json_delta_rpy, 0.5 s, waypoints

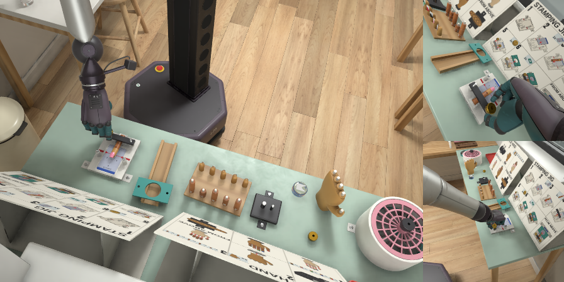R 551 262 54, 0 1 -100, 64 76 1, 16, tips 15 25 124, 16 68 125, 6 45 69, -10 42 62, -21 41 56. Base. Camera 848 812 942, -45 -30 -84, -64 76 7

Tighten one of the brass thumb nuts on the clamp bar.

{"arm": {"position": {"x": 0.6, "y": -0.6, "z": 0.3}, "rotation": {"roll": -0.3, "pitch": 0.0, "yaw": -0.4}, "grip": 0.00, "thumb": {"thumb_x": -9.5, "thumb_y": 15.6, "thumb_z": -0.8}, "index": {"index_x": 10.0, "index_y": -15.0, "index_z": -1.8}, "middle": {"middle_x": 0.0, "middle_y": -0.1, "middle_z": -0.9}, "ring": {"ring_x": -0.1, "ring_y": -0.1, "ring_z": -0.7}, "little": {"little_x": 0.6, "little_y": 0.1, "little_z": -1.0}}}
